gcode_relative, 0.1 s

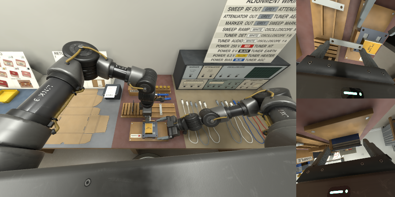R 326 -90 51, 7 82 -57, -100 8 0, 103. L 416 -23 99, 1 0 -100, -100 8 -1, 95. Base. Head -4 54. Camera 123 -5 670, 58 -5 -81, -8 -100 0

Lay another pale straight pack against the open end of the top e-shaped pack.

T1 G91 G1 X-0.3 Y-0.9 Z0.4
T2 G91 G1 X-17.5 Y16.7 Z-1.7 A0.0 B0.0 C0.0 S84.0
